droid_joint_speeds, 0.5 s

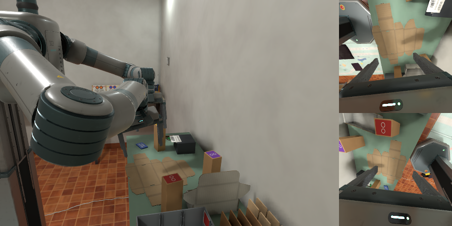R joints 63 58 -81 136 67 -69 -23, 446 -165 240, 12 32 -94, -98 -14 -17, 128. L joints 66 34 -80 120 69 -76 1, 507 54 229, 5 -34 -94, 99 14 0, 128. Torso joints 885. Base. Camera 381 -886 619, 21 93 -31, 98 -21 3

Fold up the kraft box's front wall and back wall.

[-0.44, -0.12, -0.14, 0.06, -0.83, 0.20, 0.24, 0.54, -0.16, -0.10, -0.09, -0.17, -0.20, 0.11, -0.07, 0.55, 0.000, 0.000, 0.000, 0.000]
